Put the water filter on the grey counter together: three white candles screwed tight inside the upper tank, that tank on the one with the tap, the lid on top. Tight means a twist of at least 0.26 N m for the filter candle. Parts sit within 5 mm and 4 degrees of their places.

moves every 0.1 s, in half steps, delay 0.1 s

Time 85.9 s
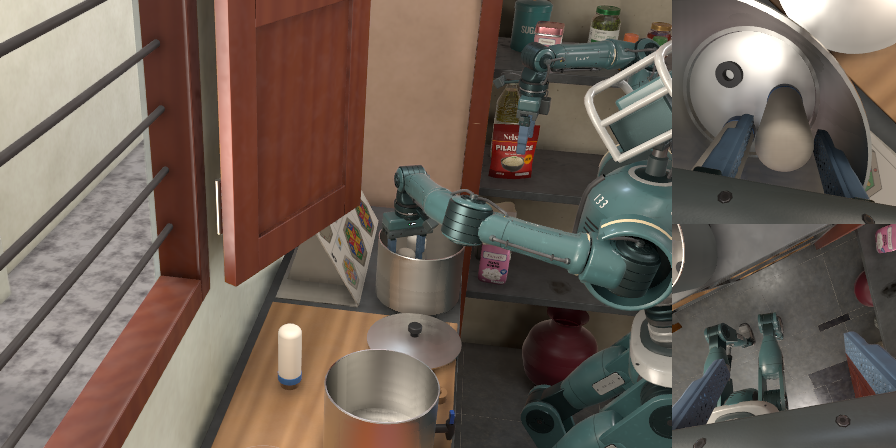C527 R619680719500600499533501594110e689631746 L548738672501600501413501450058e568670600

L500500500498394499500
L500498500498396499500
L500500500500396500500e503486503
L500500500500396500500
L500500500500396500500
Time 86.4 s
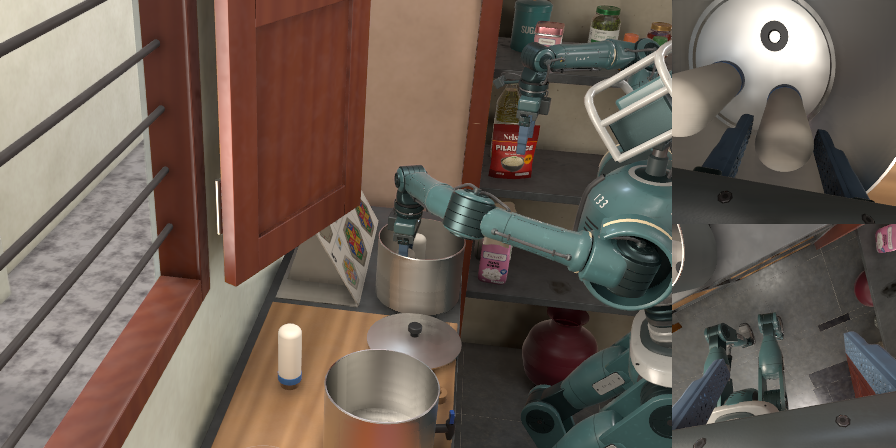C527 R619680719500600499533501594110e689631746 L548738672500600500494500400058e569667601

L500500500500394500500
L500500500500394500500
L500500500500396500500e506482508
L500500500500396500500
L500500500500396500500
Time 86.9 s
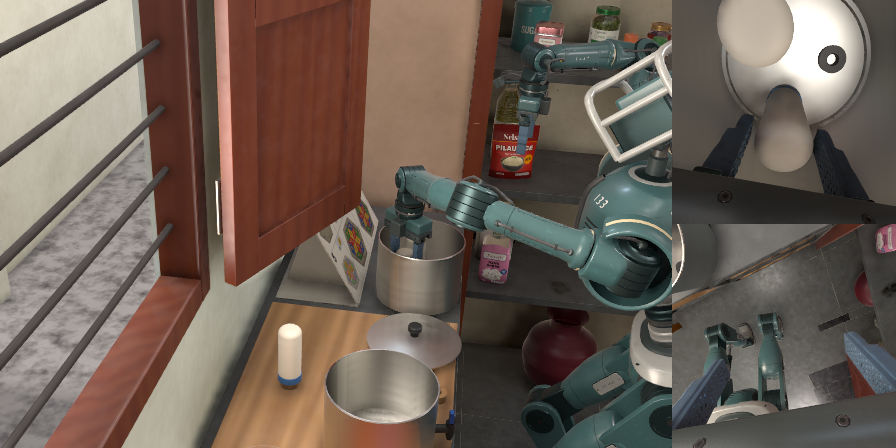C527 R619680719500600499533501594110e689631746 L548738672500600500575501434058e570664602

L500500500501396498500
L500500500501404498500
L498500499500440500500
hold
L500500500
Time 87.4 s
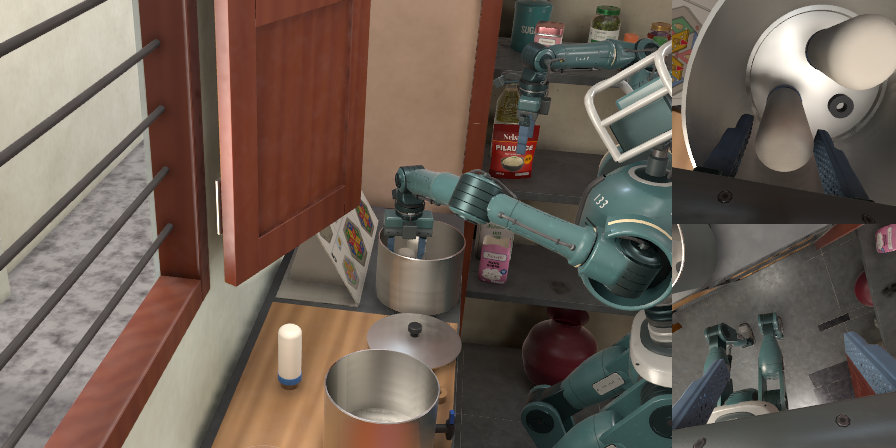C527 R619680719500600499533501594110e689631746 L548738672500600501600500504058e571661603

L502500501498500499500
hold
L500500500
L498500499500500500478
L500500500
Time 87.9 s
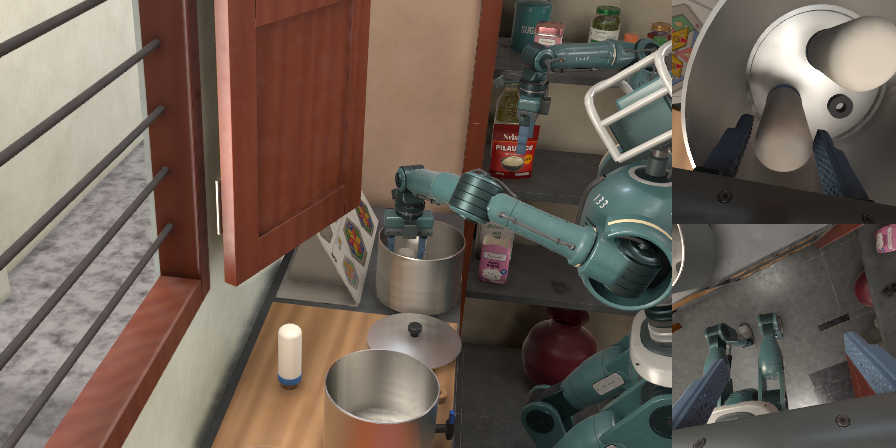C527 R619680719500600499533501594110e689631746 L548738672500600500600500504056e571661604

L502500501501508498500
L500500500501544498500
L500500500500584500500
L500500500501602498500
L500500500501602498500
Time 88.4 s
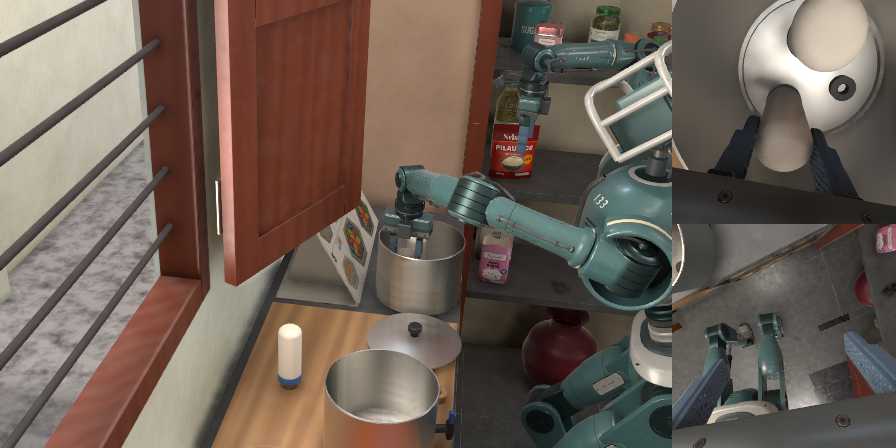C527 R619680719500600499533501594110e689631746 L548738672500600500588500453046e570663603

L502500501501602498500
L502500501501604498500
L500500500501604498500
L500500500500604500500e497510497
L500500500500606500500
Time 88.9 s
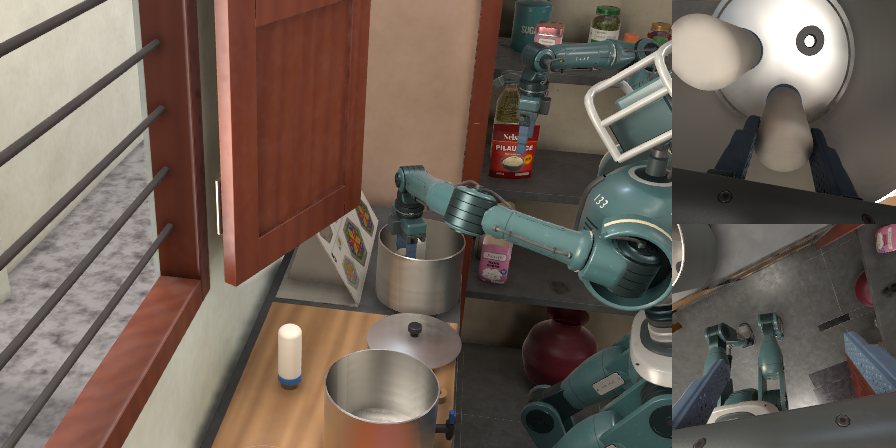C527 R619680719500600499533501594110e689631746 L548738672500600500510500401046e569667601

L500500500500606500500
L500500500500604500500
L500500500500604500500
L500500500500604500500
L500500500500604500500
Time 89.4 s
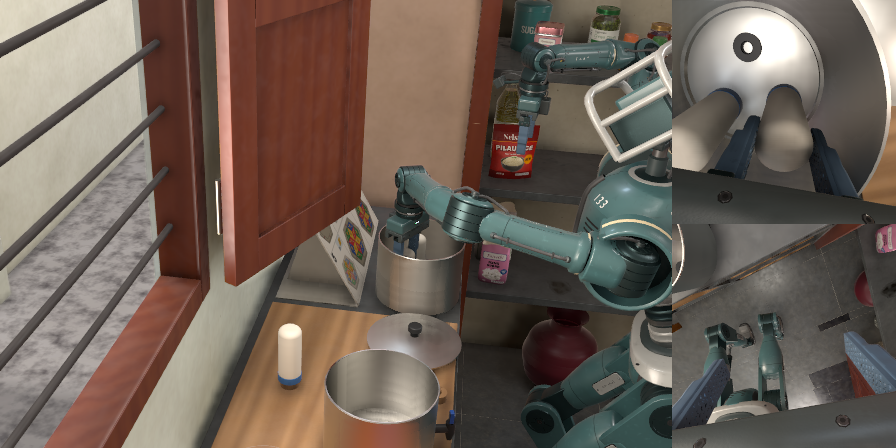C527 R619680719500600499533501594110e689631746 L548738672500600500422500437046e568670600

L500500500500604500500e499502502
L502500501500604500500
L502500501500604500500
L502502501500604500500
L502502501500604500500
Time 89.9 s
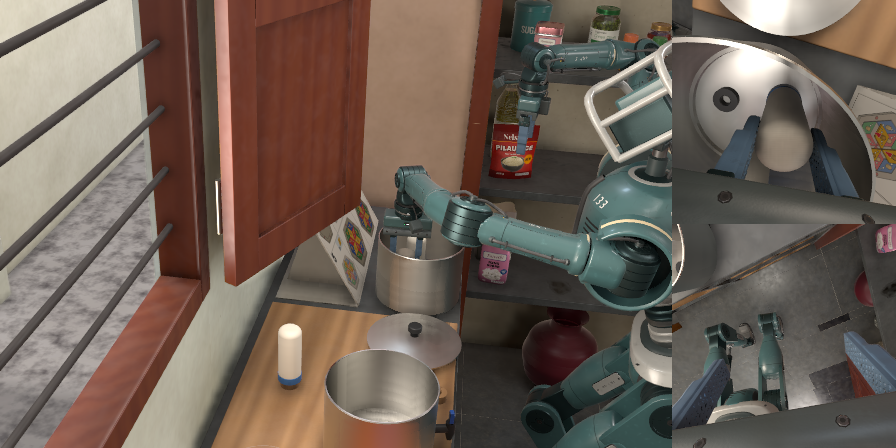C527 R619680719500600499533501594110e689631746 L548738672500600500405500530046e568672600

L502502501500604500500
L502502501500604500500
L502502501502606501500
L502502501502604501500
L502502501502604501500
